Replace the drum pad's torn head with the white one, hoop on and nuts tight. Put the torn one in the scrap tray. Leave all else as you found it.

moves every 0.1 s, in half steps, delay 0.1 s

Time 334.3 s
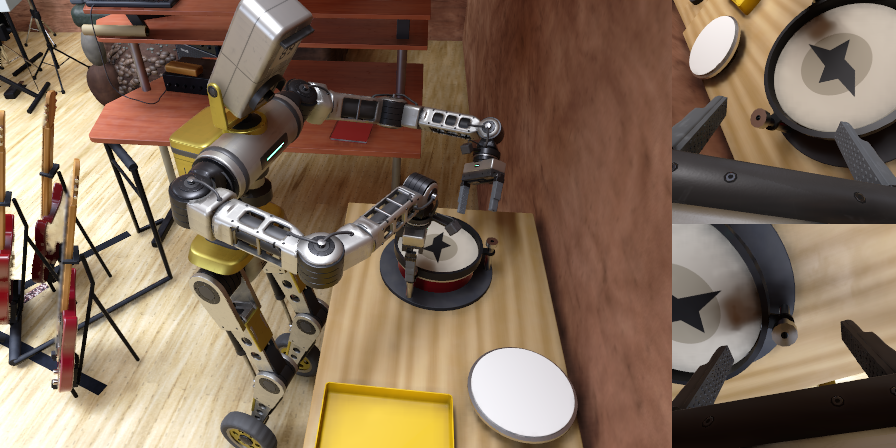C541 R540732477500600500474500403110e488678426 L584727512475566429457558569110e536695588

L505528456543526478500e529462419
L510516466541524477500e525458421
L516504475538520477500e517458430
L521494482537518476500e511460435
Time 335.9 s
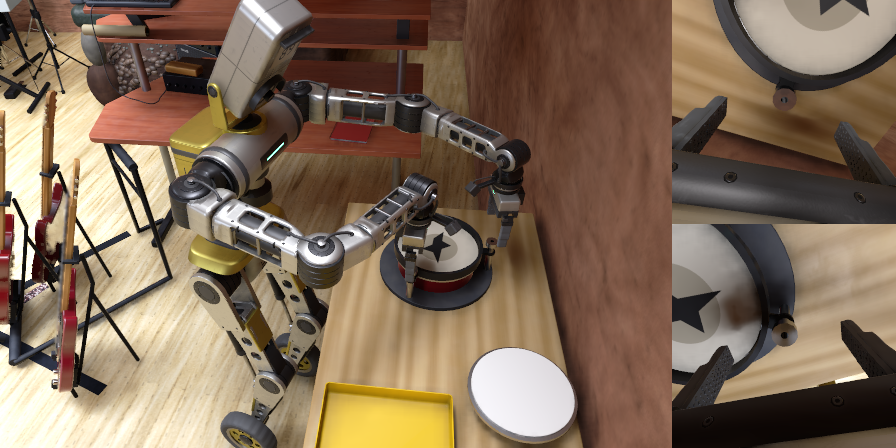C541 R540732477500600500474500403110e488678426 L594727499500600501502499600110e544673551

R497538501500520500460 L497548501500480500460
R500532500500508500474 L498548499500484500474
R500522500 L498542499500490500500
L499530502
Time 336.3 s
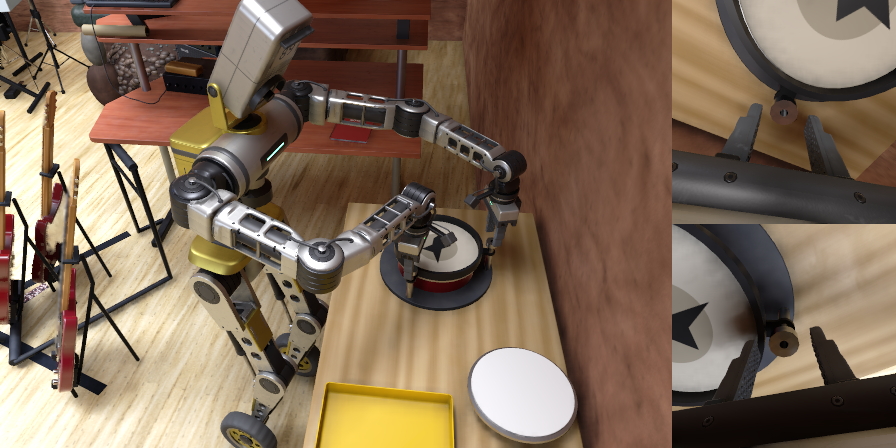C541 R539739477500600500462500408044e488682427 L593736499500600500489500599044e544678552

R500502500 L500516500
R500500500500500500474 L500506500500500500474
L500502500
R500500500
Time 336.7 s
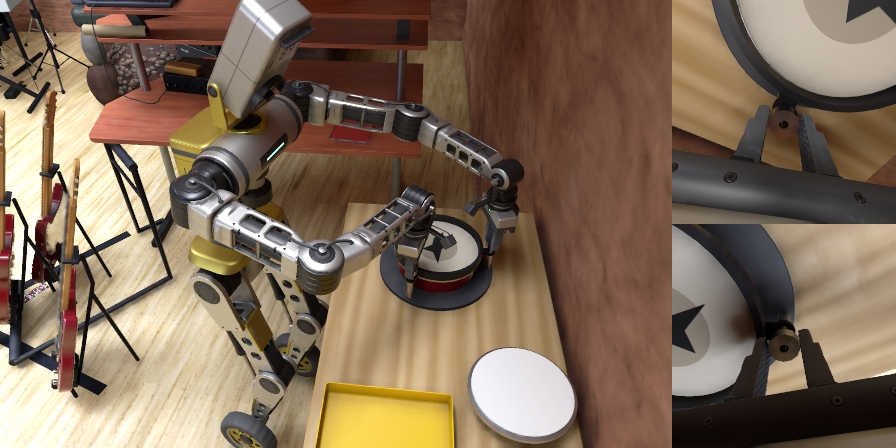C541 R539740477500600500462500408028e487683427 L593740499500600500487500599028e543680551

L500500500500502500500
hold
hold
R500500500500456500500 L500500500500456500500
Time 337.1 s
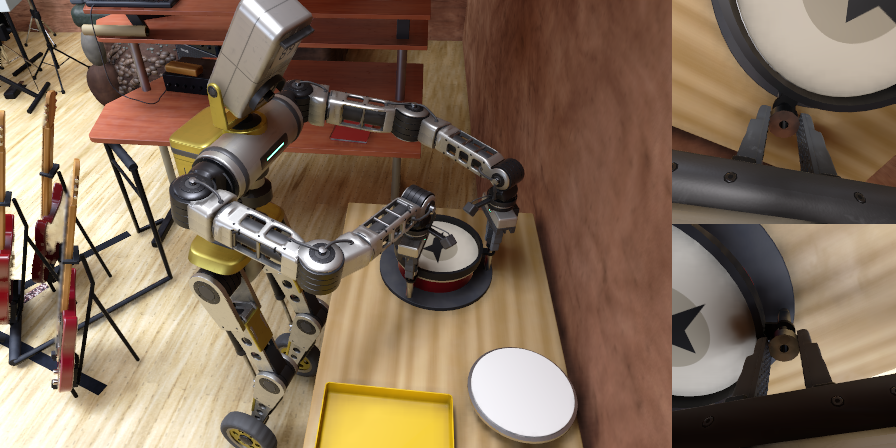C541 R539740477500600500462500408028e487683427 L593740499500600500487500599028e543680551

R500500500500410500500 L500500500500412500500
R500500500500390500500 L500500500500394500500
R500500500500388500500e503486499 L500500500500392500500
R500500500500388500500 L500500500500392500500
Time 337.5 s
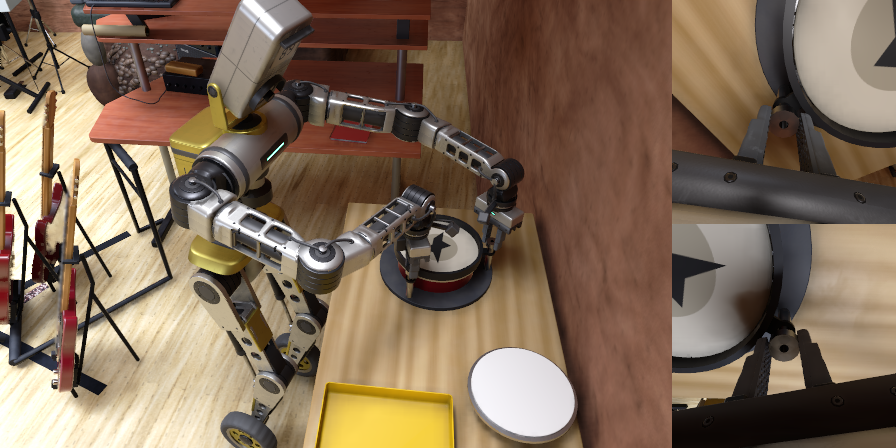C541 R539740477500600500533500406028e488681427 L593740499500600500426500567027e543680551

R500500500500388500500 L500500500499392502500
R500500500500388500500 L499500502499392502500
R500500500500388500500e499488497 L499500502499392502500
R501500498500388500500 L499500502501392503500
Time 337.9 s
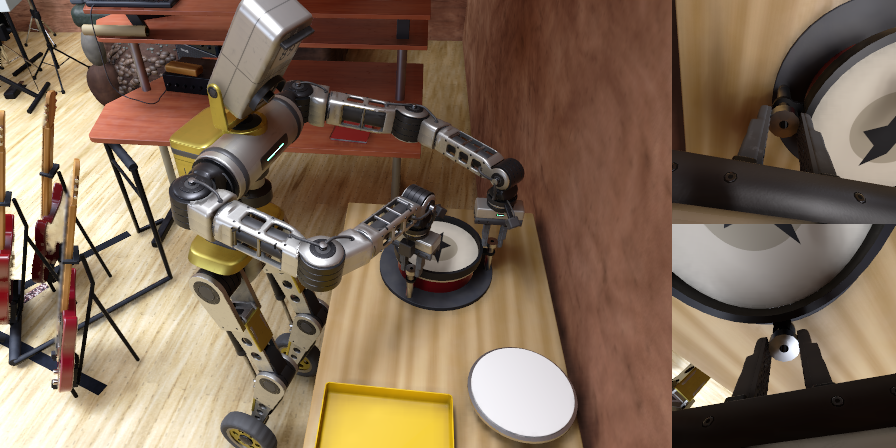C541 R539740477500600500587500451028e488680427 L593740499500600499400500504027e543681551

R501500498500388500500 L499500502501392503500
R501500498500388500500 L499500502501392503500
R501500498500388500500 L497500501501392503500
R501500498500388500500e502490501 L497500501501392503500
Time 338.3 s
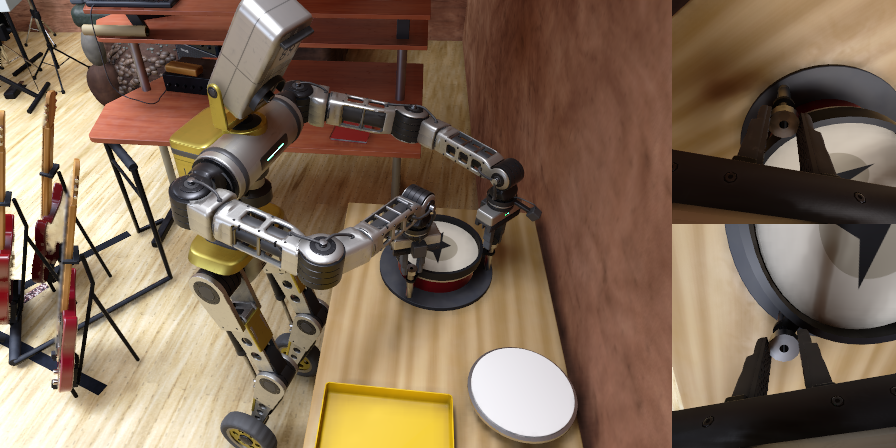C541 R539740477500600500595500530028e488679427 L593740499501600499427500432027e543681551

R501500498500388500500 L497500501501392503500
R501500498501390498500 L497500501499392502500
R503500499501390498500 L497500501499392502500
R503500499501388498500 L497500501498392503500
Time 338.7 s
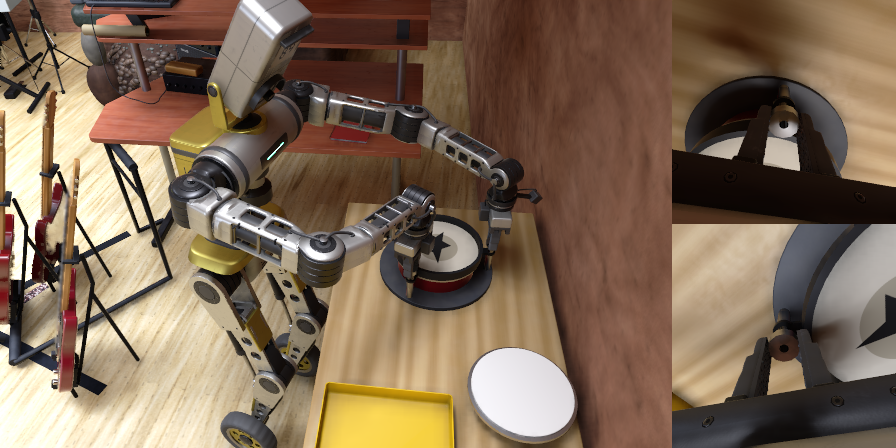C541 R539740477500600500543500590028e488678427 L593740499501600500497500400027e543681551

R501500498500388500500e503490502 L497500501498392503500
R500500500500388500500 L498500499499392502500
R500500500500396500513 L498500499499400502513
R500500500500434500500 L498500499499436502500
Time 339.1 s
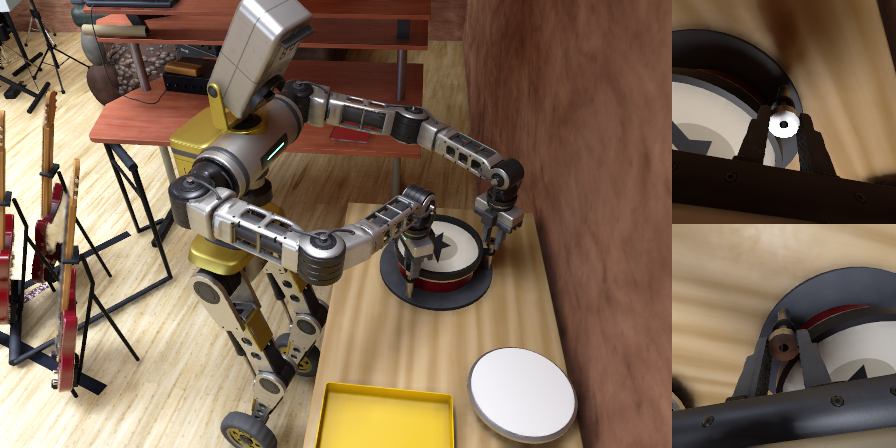C541 R539740477500600500464500593030e488676427 L593740499501600500569500428027e543682551

R500500500500474500500 L498500499499476502500
hold
R500500500500508500500 L500500500500506500500
R500500500500546500500 L500500500500538500500
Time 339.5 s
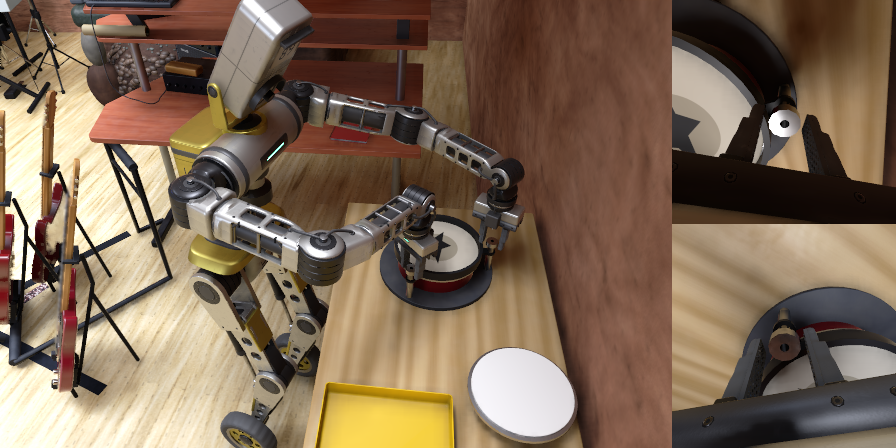C541 R539740477500600500446500584040e488677427 L593740499500600500581500442040e543682551

R500500500500588500500e500500500 L500500500500572500500
R500500500500608500500 L500500500498588499500
R500500500500610500500 L500500500498590499500
R500500500500612500500e500502500 L502500501500590500500
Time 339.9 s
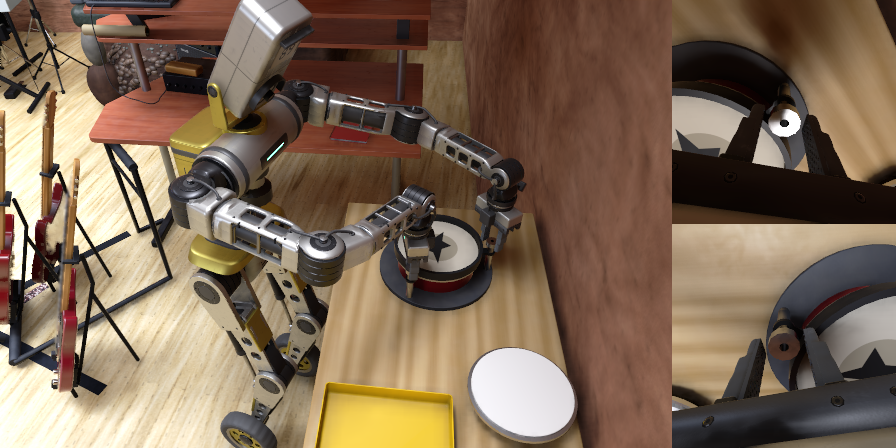C541 R539740477500600500506500600040e488677427 L593740499500600499542499409040e543682551

R500500500500612500500 L500498500500590500500
R500500500500612500500 L498500499500592500500
R500500500500612500500 L500500500500592500500
R500500500500610500500e500500500 L500500500498590499500
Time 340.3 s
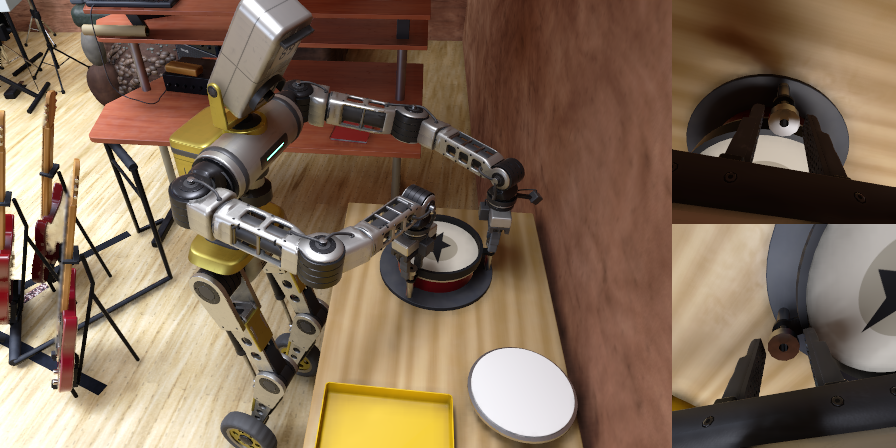C541 R539740477500600500577500564040e488678426 L593740499499600500477499403040e543681551

R500500500500610500500 L500500500498590499500
R500500500500612500500 L502500501500590500500
R500500500500612500500 L501500498500592500500
R498500499500612500500e500504500 L500500500498592499500
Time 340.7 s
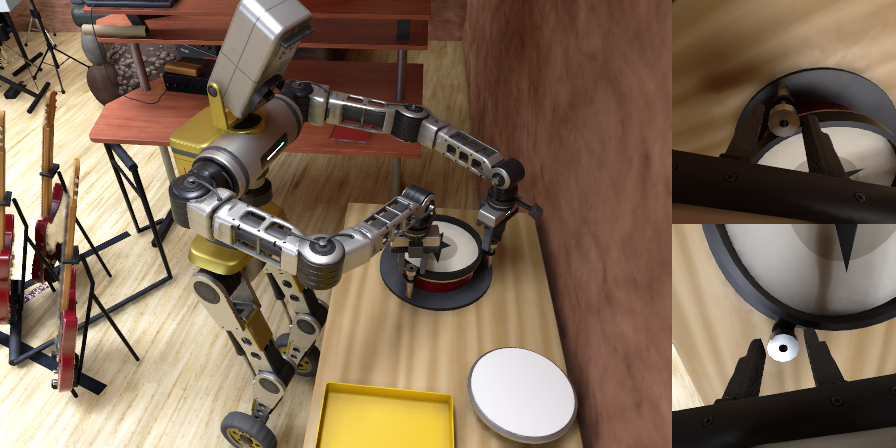C541 R539740477500600500599500487040e488679426 L593740499499600500422499438040e543681551

R500500500500612500500 L499500502499590497500
R500500500500610500500 L502500501501590498500
R500500500500610500500e502504504 L501500498500592500500
R500500500500612500500 L498500499500592500500
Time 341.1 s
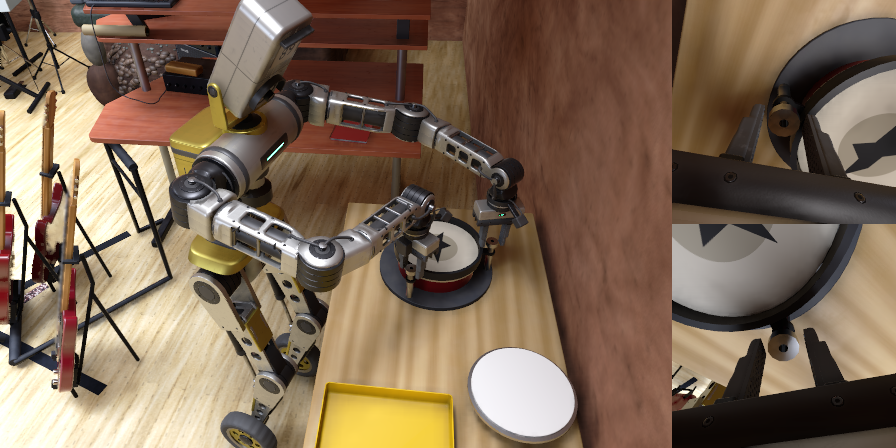C541 R539740477500600500559500419040e488680426 L593740499500600500400500500040e543680551

R500500500500612500500 L499500502500590500500
R499500502502612501500 L500500500500590500500
R500500500502612501500e500502500 L501500498500590500500
R500500500500610500500 L500500500500590500500
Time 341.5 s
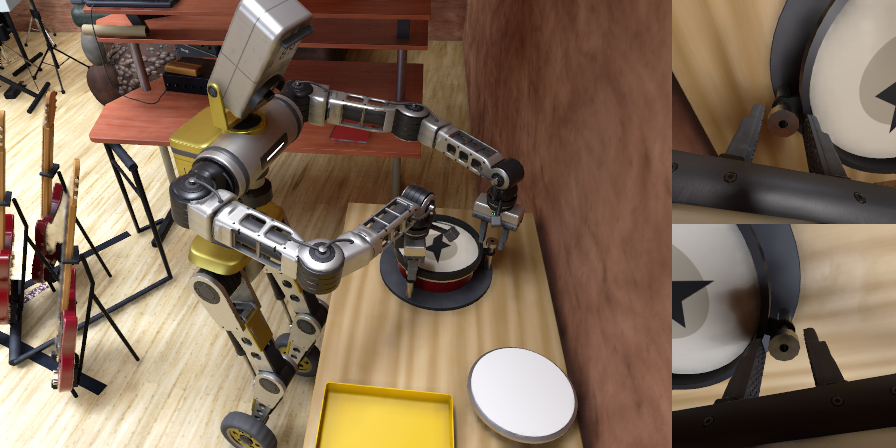C541 R539740477500600500480500402040e488682427 L593740499500600500422500562040e544680551

R500500500498610499500 L500500500500590500500
R500500500500612500500 L500500500500592500500
R500500500500612500500 L500500500500592500500
R500500500500612500500e499508502 L500500500500590500500
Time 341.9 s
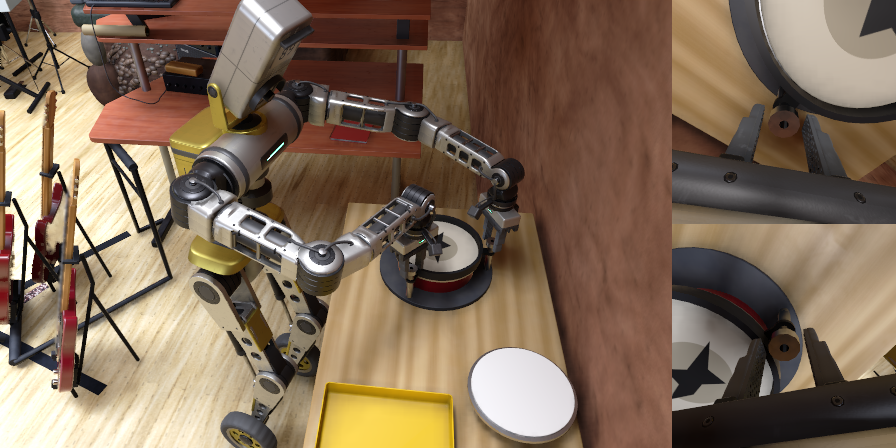C541 R539740477500600500415500447040e487684427 L593740499500600500478500597040e544679551

R500500500500612500500 L500500500500590500500
R500500500500610500500 L500500500498590499500
R500502500500604500478 L500500500498586499478
R502500501500568500500e498502499 L500500500500556500500
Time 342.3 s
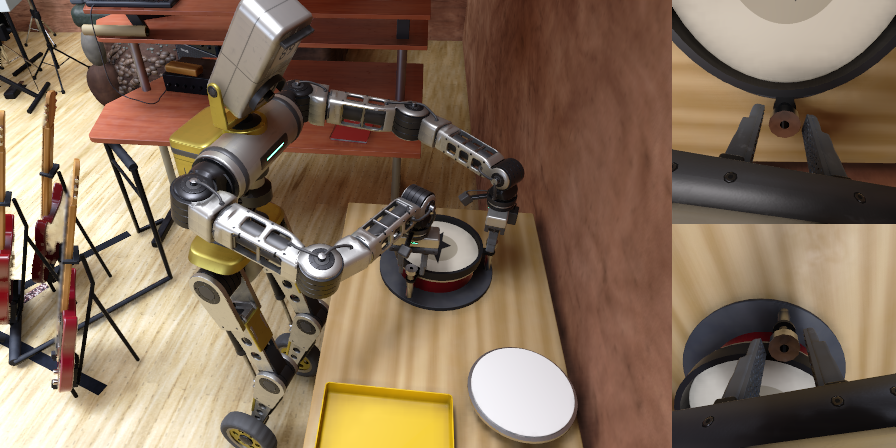C541 R539740477500600500403500525040e487686427 L593740499500600499542501591040e544679551

R500500500500528500500 L500500500500524500500
hold
hold
L500500500500500500500
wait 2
R500500500500456500500 L500500500500454500500
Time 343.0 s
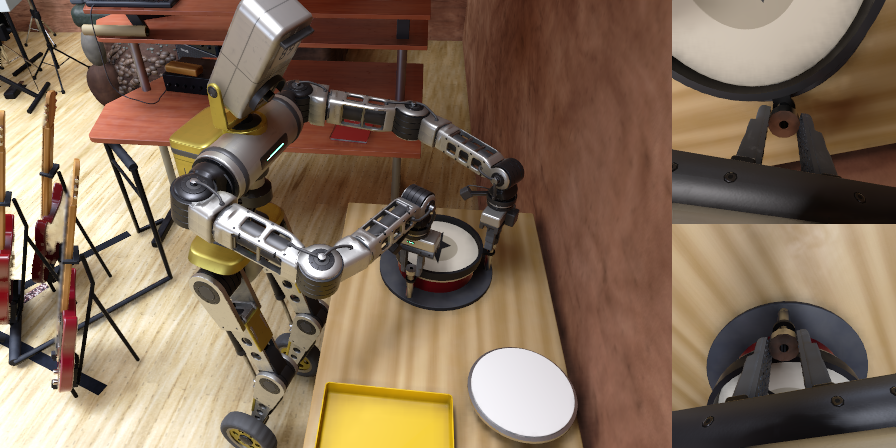C541 R539740477500600500411500546027e487686427 L593740499500600499558501582028e544679552

R500500500500410500500 L500500500502408501500
R500500500500390500500 L500500500502390501500
R500500500500388500500e500484496 L500500500500390500500
R500500500500388500500 L500500500500388500500
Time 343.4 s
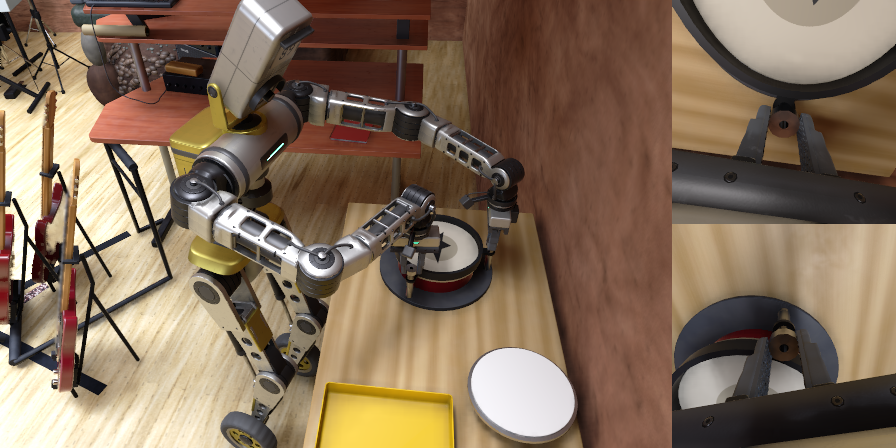C541 R539740477500600500400500495027e487685427 L593740499500600500509501600028e544679551

R500500500500388500500 L500500500500388500500
R500500500500388500500 L500500500500388500500
R500500500500388500500 L500500500501388503500
R500500500500388500500e501490498 L500500500501388503500
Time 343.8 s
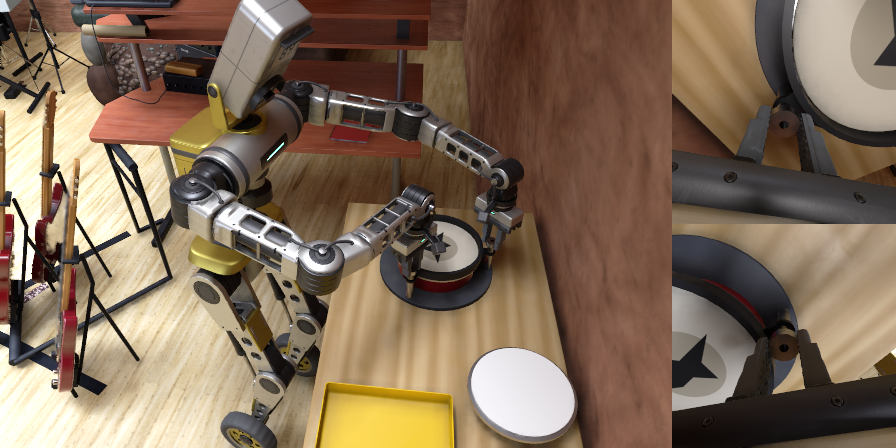C541 R539740477500600499444499417027e488683427 L593740499500600499426501567028e544680551

R500500500500388500500 L499500502500388500500
R500500500500388500500 L499500502500388500500
R500500500500388500500e501488498 L499500502502388501500
R500500500500390500500 L499500502501388503500
